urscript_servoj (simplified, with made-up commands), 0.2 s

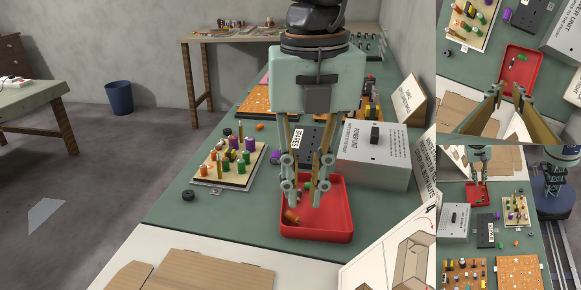R joints 56 48 106 0 28 -69, 448 -631 74, -1 1 -100, 22 -98 -1, 25. Torso joints 160. Camera -7 -659 417, 82 32 -48, 32 -94 -9
servoj([0.9849, 0.8330, 1.8427, -0.0054, 0.4809, -1.2015])
rq_move(219)
set_torso([0.160])

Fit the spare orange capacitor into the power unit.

servoj([0.9307, 0.8548, 1.7464, -0.0068, 0.6376, -1.0766])
